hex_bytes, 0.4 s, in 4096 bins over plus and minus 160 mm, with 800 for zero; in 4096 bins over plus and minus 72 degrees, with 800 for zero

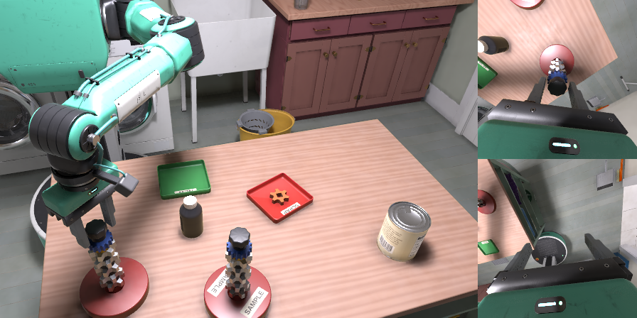R -685 327 510, 0 100 0, -99 0 -17, 110. L -235 544 447, 0 100 -1, -56 -1 -83, 48. Base. Camera 737, 1 65 76, 100 -2 0

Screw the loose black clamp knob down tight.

8008008008008008000007FF8017FF8078052E9911800800800
